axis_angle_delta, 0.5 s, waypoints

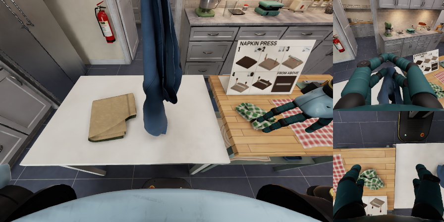R 295 -373 293, 0 0 -100, 0 100 0, 112, tips 19 -66 131, 19 66 131, -19 66 131, -19 -66 131. L 471 28 646, 91 -31 -26, -33 -95 0, 0, tips 19 4 131, 19 -6 132, -19 -9 130, -19 4 131. Base. Head 0 54. Camera 125 -1 601, 58 0 -81, 0 -100 0

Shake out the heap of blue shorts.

right position: 0.0 0.0 0.0; rotation: -0.74 -0.65 -0.17 0.1
left position: 0.0 0.0 0.0; thumb: 0.0 -2.5 -1.6; index: 0.0 3.8 -3.0; middle: 0.0 3.3 -2.3; ring: 0.0 -3.5 -2.8
base: 0.0 0.0 0.0
head: -0.1 0.0
